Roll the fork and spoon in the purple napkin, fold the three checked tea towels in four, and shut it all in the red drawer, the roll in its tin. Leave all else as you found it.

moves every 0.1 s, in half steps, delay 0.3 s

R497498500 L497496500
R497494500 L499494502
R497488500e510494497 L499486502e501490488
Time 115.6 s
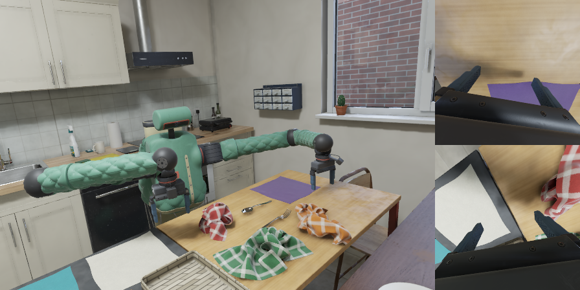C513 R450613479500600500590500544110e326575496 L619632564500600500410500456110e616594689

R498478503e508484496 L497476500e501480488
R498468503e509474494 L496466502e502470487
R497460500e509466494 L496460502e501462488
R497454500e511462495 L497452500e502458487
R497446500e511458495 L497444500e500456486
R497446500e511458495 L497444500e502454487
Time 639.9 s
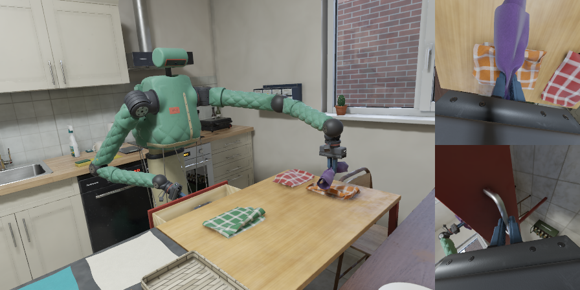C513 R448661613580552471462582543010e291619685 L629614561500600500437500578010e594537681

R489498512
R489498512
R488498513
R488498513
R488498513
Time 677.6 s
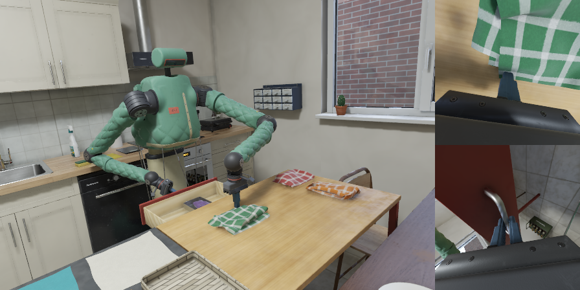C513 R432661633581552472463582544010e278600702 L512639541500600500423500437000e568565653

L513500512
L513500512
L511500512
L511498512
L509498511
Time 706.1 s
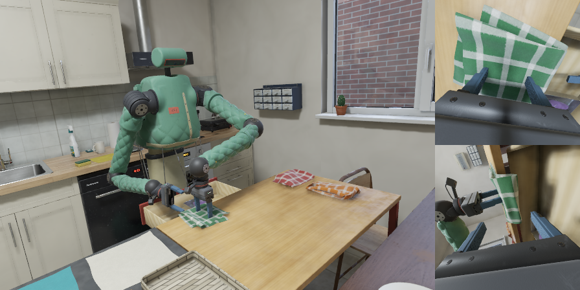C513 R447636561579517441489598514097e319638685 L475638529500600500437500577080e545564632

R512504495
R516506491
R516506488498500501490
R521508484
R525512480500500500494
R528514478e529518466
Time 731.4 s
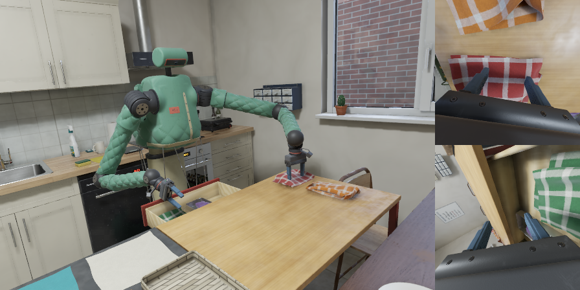C513 R446637560573546449470588537071e305633662 L596632600500600500410500456077e602556725

R503502495e529516515 L500508500
R502500496496500498500e525514510 L500504500
Re518508505
hold
hold
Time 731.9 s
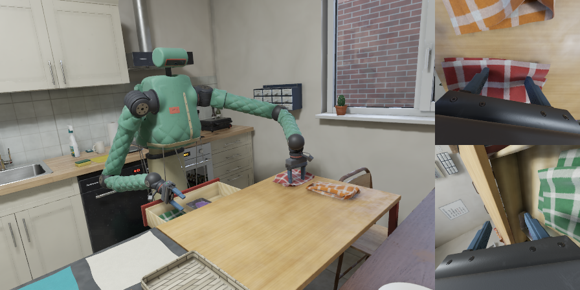C513 R448638559574541447473590533071e312636668 L597637601500600500411500455077e602558725

L496498501
hold
hold
R497498500
R496498498 L497496500
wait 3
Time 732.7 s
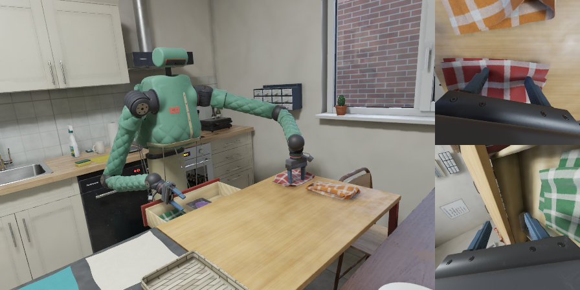C513 R448638558574540447473591532071e313637670 L597637601500600500411500455077e601558725

L497498500
L497500500
L497502500
L498502501
L498502501
L497502503
L493502498
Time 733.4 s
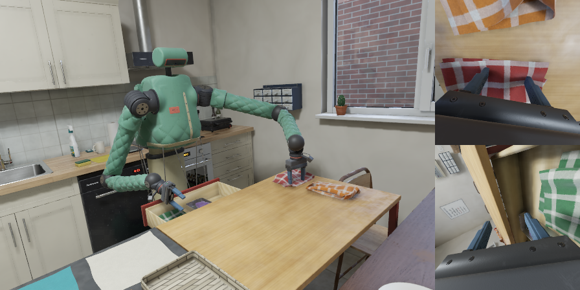C513 R448638558574540447473591532071e313637670 L597638601500600500411500455077e601558724

L486500491
L480502486
L476502484500498500500
L473500481
L469502480
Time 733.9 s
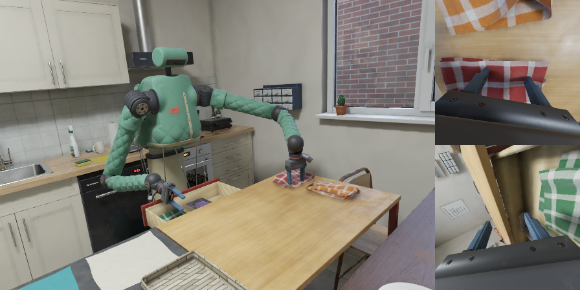C513 R448638558574540447473591532071e313637670 L596638599500600500411500455077e601559724

L467502478
L467502478
L466502477
L463502473
L462502472
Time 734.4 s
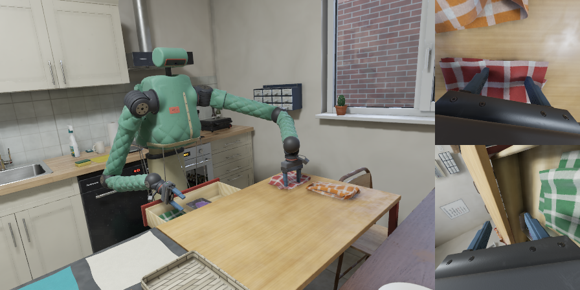C513 R448638558574540447473591532071e313637670 L590638595500600500411500454077e600560718

L461502473
L461502473
L459502472
L458502470
L458502470
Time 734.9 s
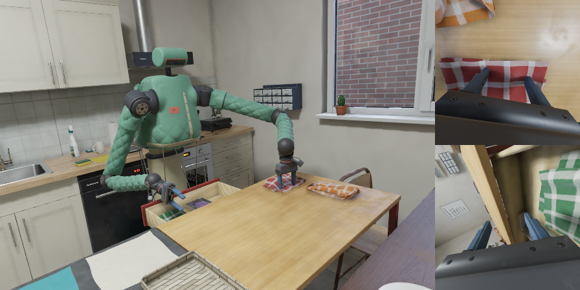C513 R448638558574540447474591532071e313637670 L580638587500600500411500454077e598563711

L458502470
L457502469
L460502469
L457502469
L457502469
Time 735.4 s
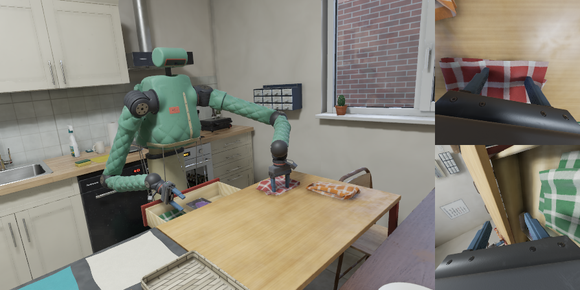C513 R448638558574540447474591532071e313637670 L570638579500600500411500454077e595565702

L457502469
L458502470
L458502470
L459502472
L459502472
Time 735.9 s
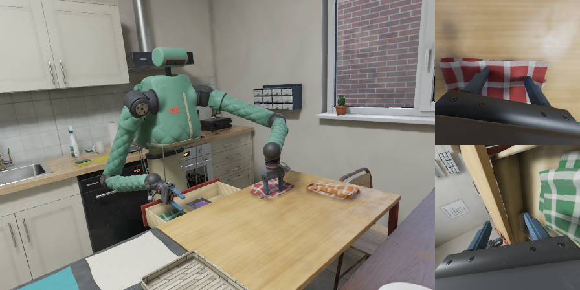C513 R448638558574540447474591532071e313637670 L559638571500600500411500454077e591568693

L461502470
L462502472
L463502474
L465502475
L466502477
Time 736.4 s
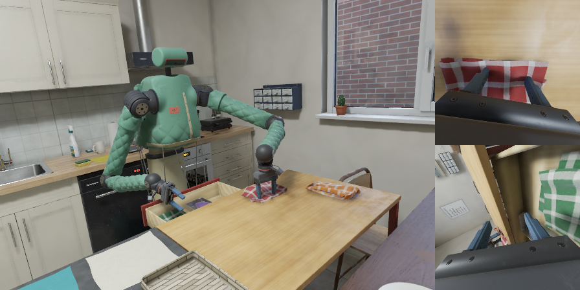C513 R447638558574540447474591532071e313637670 L549638562500600501411500454077e586570683

L466502477
L467502478
L470502481
L474502483
L474502483
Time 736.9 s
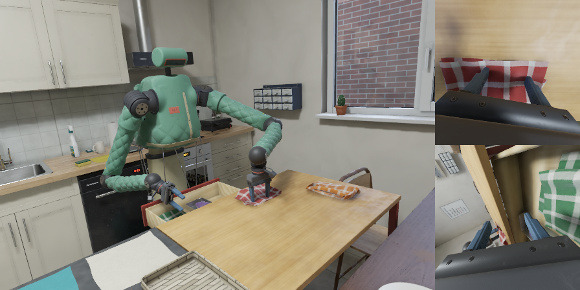C513 R447638558574540447474591532071e313637670 L540638555500600500411500454077e581571675

L476502484
L478502487
L485502492
L493502498
hold
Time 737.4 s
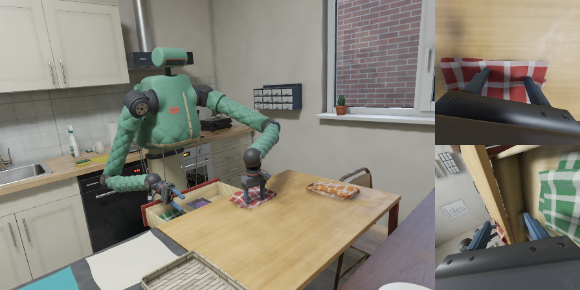C513 R447638558574540447474591532071e313637670 L534638550500600501411500454077e576573669

L500502503
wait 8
L497502500500496500500
L493502498500490500500
L489502494500486500500
L486502493500484500500
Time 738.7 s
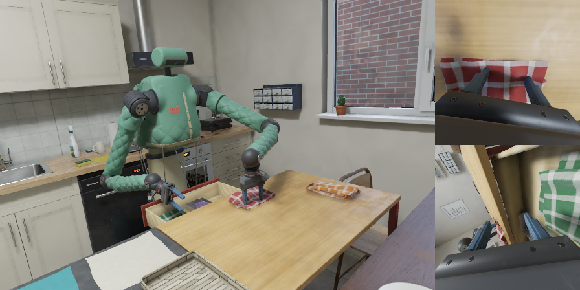C513 R447638558574540447474591532071e313637670 L532638549500600500411500454077e575573667

L485502492500482500500
L484502490500478500500
L482502489498476501500
L484502488498476501500
L481502487500476500500
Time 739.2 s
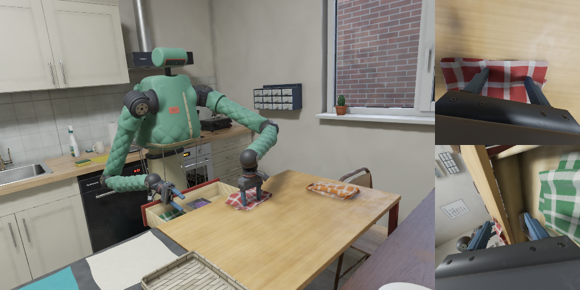C513 R447638558574540447474591532071e313637670 L529638547500600501418501443077e573574665

L478502487500474500500
L478502487499472498500
L480502486499470498500
L478502484500470500500
L477502483500470500500
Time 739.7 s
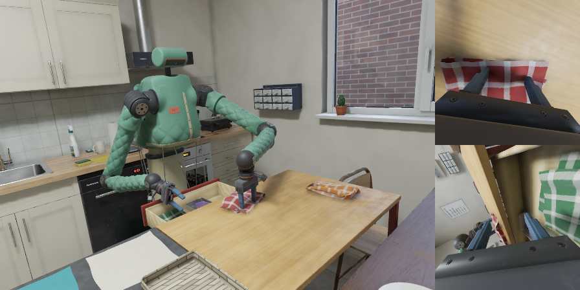C513 R447638558574540447474591532071e313637670 L525638543500600501432500427077e568577661

L477502486500470500500
L471502488500468500500
L469502492500468500500
L468502494500468500500
L468502494500468500500
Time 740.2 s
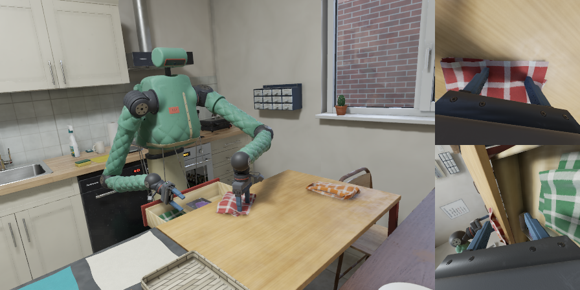C513 R447638558574540447474591532071e313637670 L519638538500600501454501411077e563580657

L466502495500468500500
L466502495500468500500
L466502498499470498500
L465502499500470500500
L465502499500470500500
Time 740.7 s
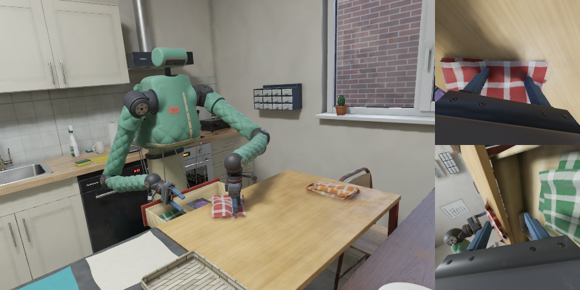C513 R447638558574540447474591532071e313637670 L511638536500600501482501402077e557584653

L465502499500472500500
L466502501500472500500
L466502501500474500500
L466502501500474500500
L466502503498476501500
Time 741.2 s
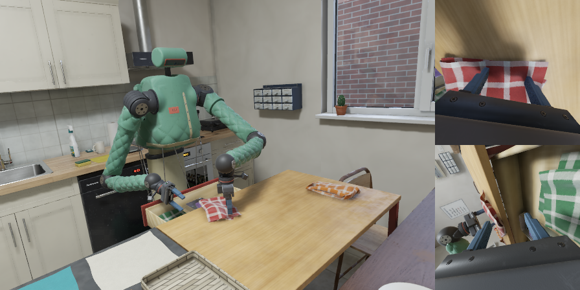C513 R447638558574540447474591532071e313637670 L502638535500600501509501400077e550588651

L469502504498478501500
L470502505500478500500
L469502504500480500500
L470502505500482500500
L473502505500484500500
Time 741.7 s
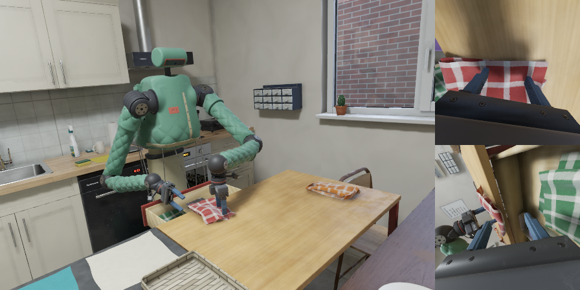C513 R447638558574540447474591532071e313637670 L494638534500600500529500404077e545592650

L476502505500488500500
L477502507
L481502509
L486502512
L489502512
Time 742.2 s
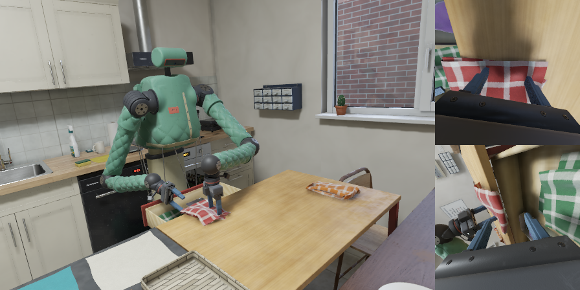C513 R447638558574540447474591532071e313637670 L486638535500600500545500411077e540595648

L492502512
hold
hold
L498502504
R503498500e514510495
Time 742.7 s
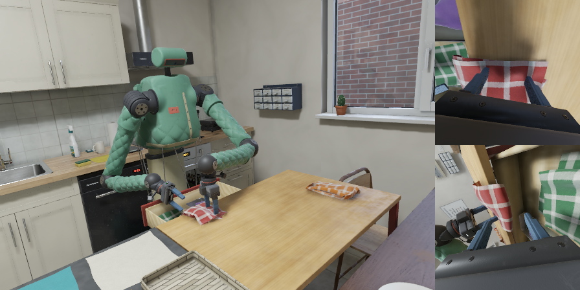C513 R447638558574540447474591532071e314637670 L483638537500600500546500411077e539597649

R507498496500500500503e526514499
R510500494
R513500491500500500504
R516500491 L498500504
R519500489
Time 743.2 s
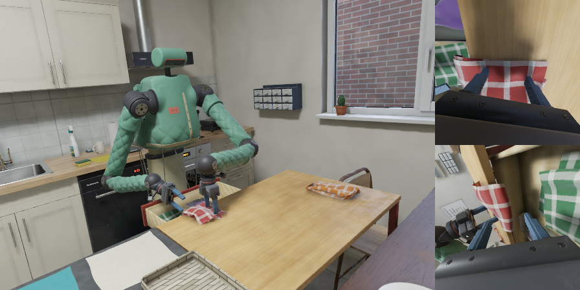C513 R448638557574541447474591532071e316638671 L483638537500600500546500411077e539597649

R519502486
R521502484500500500503
R521502484e525512470 L500500503
R521500484e523512469 L500498503498500501500
R518500487e523510475 L500492503
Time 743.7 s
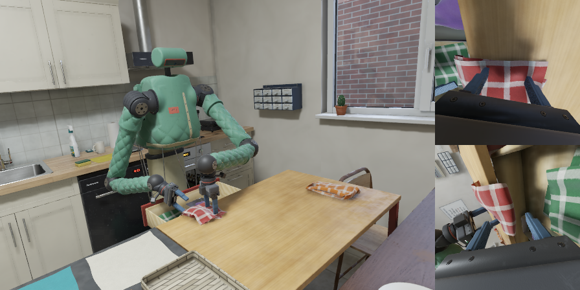C513 R452639554574541447474591532075e321641668 L483638537500600500546500411077e539597649

R516498491e521510479 L501484504
R515498492e521508479 L503478503
R515498492501500502503e523508480 L503478503
R516498491e523508480 L503478503
R516498491500500500500e520508480 L503478503
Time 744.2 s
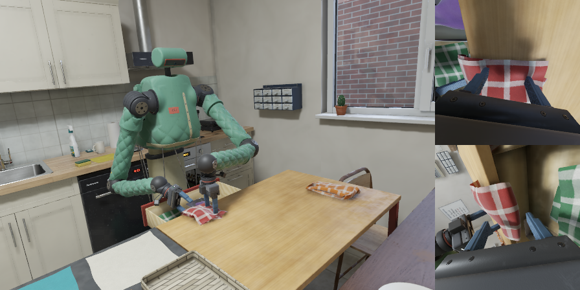C513 R458640549574541447474591533078e326644663 L483637537500600500546500411077e539597649

R512498495e515506484 L504476502500504500500
R507498499e511504488 L507476502500506500500
R504498499e508504488 L510476502500506500500
R504498499e508504488 L511476504500504500500
R504496499 L511476504500504500500
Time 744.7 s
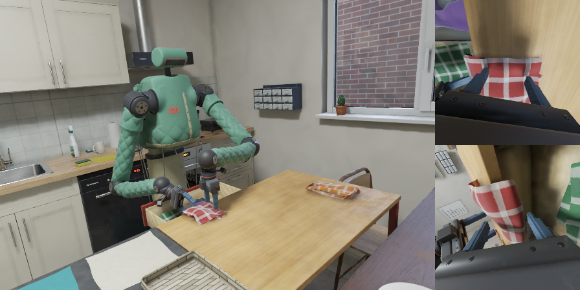C513 R461641547574541447473591533081e331645660 L483632537500600500546500411077e541595648

R504496499500500500497 L510478502500506500500
R504498499 L510476502500506500500
R504498499 L508476503500506500500
R504498499 L508476503500506500500
R504498502 L510478502500506500500
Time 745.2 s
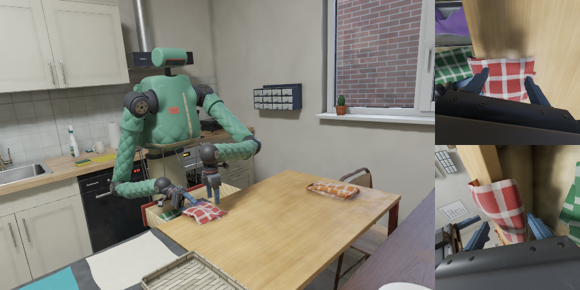C513 R463641546574541447473591533081e332646659 L486627537500600500541500409077e543592648

R503496503 L514480504500506500500
L519484507500508500500
R500496503500500500496 L521486508500510500500
R500496503500500500494 L519486507500510500500
L519486507500508500500
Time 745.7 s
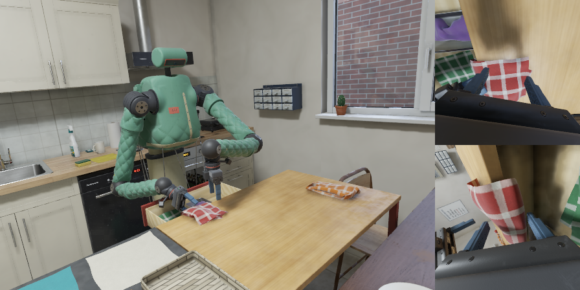C513 R464641545574541447473590533078e333646658 L489621537500600500535500406077e545589648

L522488507500508500500
L522488507500510500500e515486502
R500496503500500500496 L519488507500510500500e515484502
L519486507500510500500
L522486507500508500500
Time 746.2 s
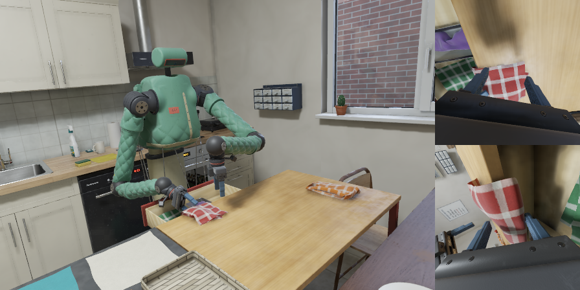C513 R464641545574541447473590533072e333646658 L495618538500600500527500404077e549587649

R501496504 L522488507500508500500
R501496504498500501495 L519488507500510500500
R500496503 L518490508498510501500
R498496504499500498497 L519492510498510501500
R498494504 L522494510500508500500
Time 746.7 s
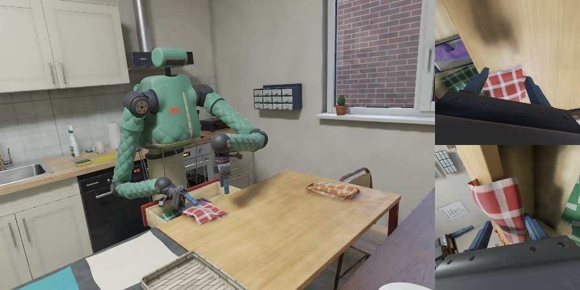C513 R464640545574541447473590533068e333646658 L500616539500600501518501402077e554584651

R498494504500500500500 L521494508500508500500
L511496506
L504496505
hold
hold
